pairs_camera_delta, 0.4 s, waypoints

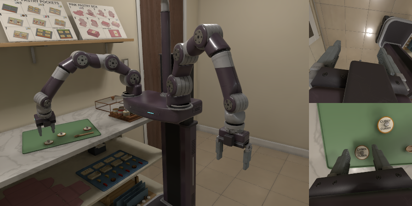R -598 158 1229, -20 78 59, 82 -20 54, 54. L 290 214 827, 4 96 28, -71 -17 69, 94. Base. Camera 542, -4 -96 -27

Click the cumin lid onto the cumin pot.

R: position x=+0 y=+24 z=+7 rotation rx=-0.3 ry=-0.4 rz=-0.4 grip=-18 | L: position x=+0 y=+0 z=+0 rotation rx=-0.1 ry=+0.0 rz=+0.0 | base forward=+0 left=+0 turn_left=+0.0
